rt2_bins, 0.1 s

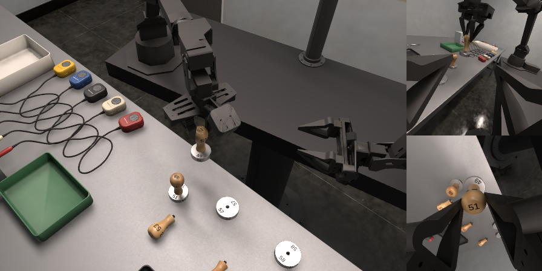R 387 -74 186, 1 1 -100, -89 46 0, 33. L 282 126 180, 35 -94 0, -94 -35 0, 66. Camera 796 194 756, -54 -35 -76, -53 85 -1

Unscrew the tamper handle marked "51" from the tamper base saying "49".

0 129 131 124 129 129 87 166 128 129 128 128 128 128 2
